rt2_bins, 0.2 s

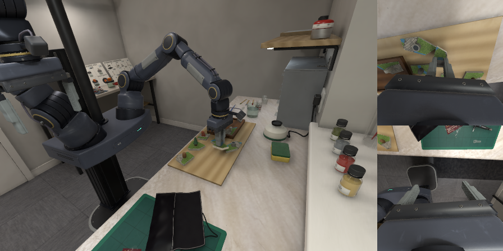R 313 -326 1117, 0 0 -100, 0 -100 0, 110. L 600 77 846, 0 0 -100, -37 -93 0, 16. Base. Camera 762 -512 1253, -41 79 -47, 90 42 -9

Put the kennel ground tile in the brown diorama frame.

0 128 128 128 128 128 128 0 123 151 135 128 128 191 255 128 128 128
